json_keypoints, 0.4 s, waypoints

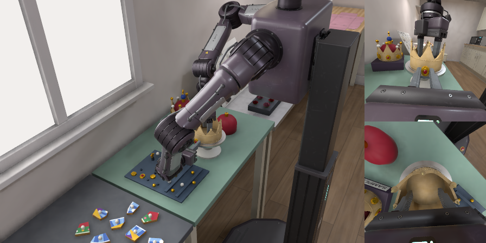R 353 7 120, 1 0 -100, -71 70 -1, 66. L 354 104 106, 1 -100 -4, -100 -1 1, 21. Base. Camera -296 1084 966, 49 -68 -54, -83 -56 -5
{"right": {"points": [351.9, 6.9, 239.8, 382.9, -23.5, 120.0, 322.2, 36.8, 119.6]}, "left": {"points": [353.3, 224.2, 110.8, 333.8, 104.1, 106.6, 374.6, 104.5, 106.0]}, "base": [0.0, 0.0, 0.000]}

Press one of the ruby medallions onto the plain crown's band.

{"right": {"points": [351.9, 6.9, 239.6, 382.9, -23.5, 119.8, 322.2, 36.8, 119.4]}, "left": {"points": [349.1, 211.9, 106.4, 330.8, 91.8, 107.0, 369.5, 92.1, 107.0]}}
